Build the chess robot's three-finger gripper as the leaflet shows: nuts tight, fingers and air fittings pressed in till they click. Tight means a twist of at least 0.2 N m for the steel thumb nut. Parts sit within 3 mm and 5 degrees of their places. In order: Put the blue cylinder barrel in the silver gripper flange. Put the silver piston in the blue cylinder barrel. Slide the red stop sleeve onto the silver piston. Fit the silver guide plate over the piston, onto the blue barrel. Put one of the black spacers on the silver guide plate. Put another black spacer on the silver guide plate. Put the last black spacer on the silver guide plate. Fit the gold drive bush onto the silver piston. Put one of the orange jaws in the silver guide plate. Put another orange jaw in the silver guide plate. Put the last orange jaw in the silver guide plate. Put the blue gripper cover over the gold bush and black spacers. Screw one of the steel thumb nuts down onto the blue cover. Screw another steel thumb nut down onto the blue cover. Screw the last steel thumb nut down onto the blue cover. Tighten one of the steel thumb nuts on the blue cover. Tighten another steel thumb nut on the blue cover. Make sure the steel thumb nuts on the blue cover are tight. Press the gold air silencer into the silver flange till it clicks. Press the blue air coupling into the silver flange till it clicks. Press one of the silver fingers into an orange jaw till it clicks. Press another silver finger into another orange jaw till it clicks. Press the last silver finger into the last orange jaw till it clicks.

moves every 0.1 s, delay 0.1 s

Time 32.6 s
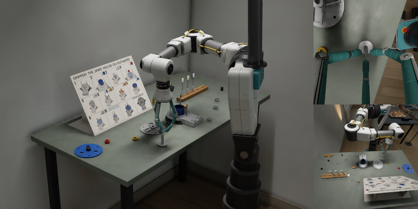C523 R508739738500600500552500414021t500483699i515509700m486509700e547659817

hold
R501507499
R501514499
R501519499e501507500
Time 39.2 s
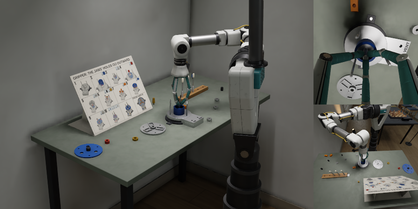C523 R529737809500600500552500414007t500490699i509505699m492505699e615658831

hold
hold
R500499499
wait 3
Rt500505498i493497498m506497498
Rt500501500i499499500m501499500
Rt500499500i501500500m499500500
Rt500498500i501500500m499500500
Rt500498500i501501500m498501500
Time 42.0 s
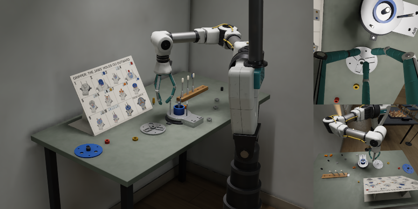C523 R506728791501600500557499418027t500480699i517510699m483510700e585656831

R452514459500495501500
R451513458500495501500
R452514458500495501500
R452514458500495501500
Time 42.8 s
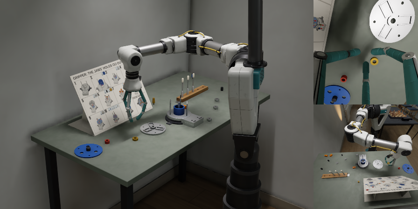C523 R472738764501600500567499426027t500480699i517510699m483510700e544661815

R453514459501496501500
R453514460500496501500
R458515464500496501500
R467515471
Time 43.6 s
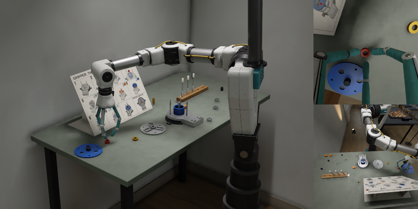C523 R445749743501600500572500431027t500480699i517510699m483510700e520666790

R501499499
hold
Rt500498500i502501500m498501500
R501505499
R501511499
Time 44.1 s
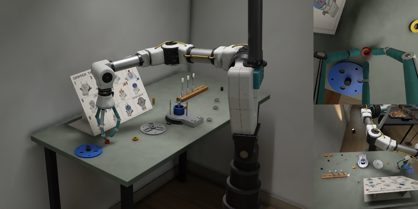C523 R445749743500600500572500431028t500479699i518510699m482511700e520666790

R501516499
R500515499
R500510499
R501505499
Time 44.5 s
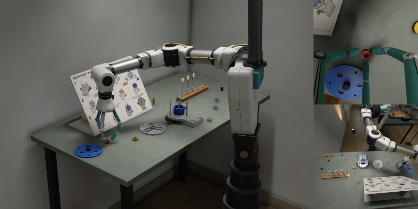C523 R445753743500600500572500431031t500478699i519511699m481511700e520669790

hold
hold
hold
Rt500504500i497498500m504497500
Rt500510500i492495500m509494500
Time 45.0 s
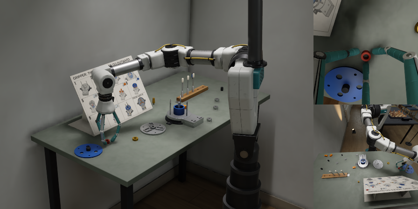C523 R445755743500600500572500431031t500478699i519511699m481511700e520669790

Rt500503499i497498499m504498499
Rt500501500i500500501m501499500
Rt500503499i497498499m504498498
Rt500509498i491495497m510494497
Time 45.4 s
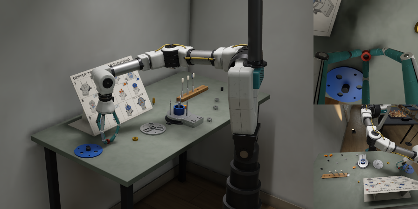C523 R445755743500600500572500431021t500483699i515509699m486508699e520669790

Rt500512497i486492495m514492495
Rt500511497i486492495m514492495
R502496501
R508490505t500509497i486491495
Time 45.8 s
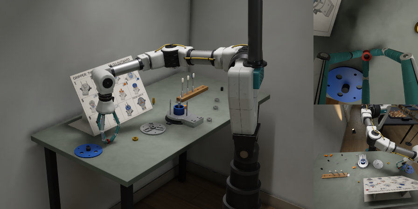C523 R445755743500600500572500431016t500487699i514509699m488507699e520669790

R517483513t500506498i490493497m509496497
R529478523
R539476531
R547476537
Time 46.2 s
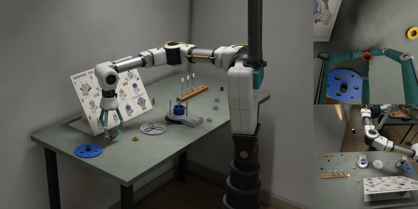C523 R450751747500600500572500431016t500486699i514508699m488507699e524667796

R551477540
R552478541t500507498i488493496m511495497
R552479541t500508497i487492495m512495496
R552479540t500509497i486491494m514494495
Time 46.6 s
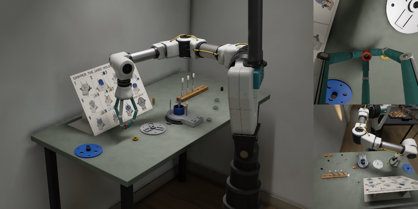C523 R466743760499600500572501431016t500486699i514508699m488507699e540663811

R552479540
R552479540e558489531
R552479541500499499500e561489528
R552479541e563490524
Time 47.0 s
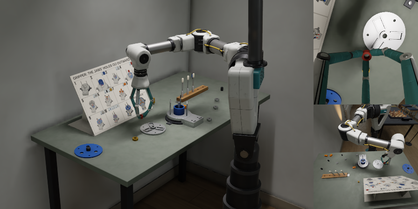C523 R484736774499600500572501431016t500487699i514508699m488507699e559660824

R552480541
R552479541500500499500
R552480541
R552480541
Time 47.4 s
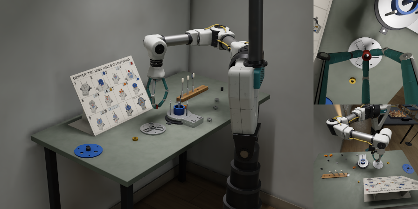C523 R502730789499600500573501431016t500487699i514508699m489507699e581657831

R552484540
R551492539
R545501535
R532512525
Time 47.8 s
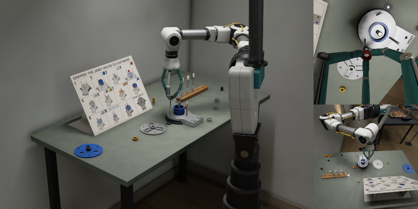C523 R520725803499600500572500431016t500487699i514508699m489507699e605656832

R519517514
R508514505
hold
R501500499
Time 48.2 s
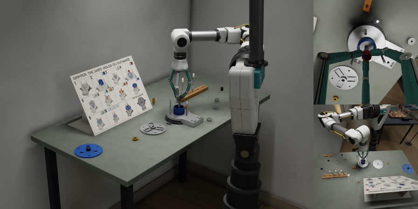C523 R529729810500600500572500431016t500487699i514508699m489507699e615657831

hold
Rm515495495
hold
R500499498
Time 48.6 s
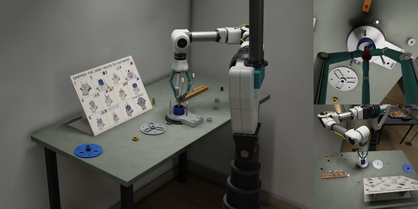C523 R529730810500600500572500431016t500487699i514508699m489507699e616657831

R500500497
R500502497
R500504498
R500506498
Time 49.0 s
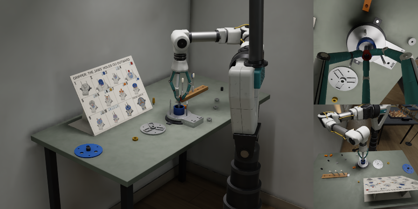C523 R529730810500600500572500431016t500487699i515508699m489507699e615657831

R500506499i485493495m513494495
R501506499
R501505499
R501505499
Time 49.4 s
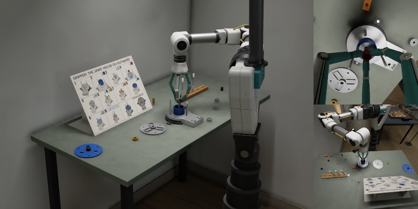C523 R529733810500600500572500431016t500487699i514509699m489507699e615657831

R501506498
R501506499
R501506498
R500505499
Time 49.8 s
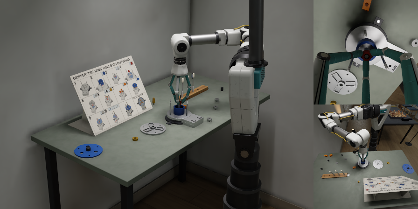C523 R529735810500600500572500431016t500487699i514509699m489507699e615658831

R500506498
R500506499
R501506499
R501505499
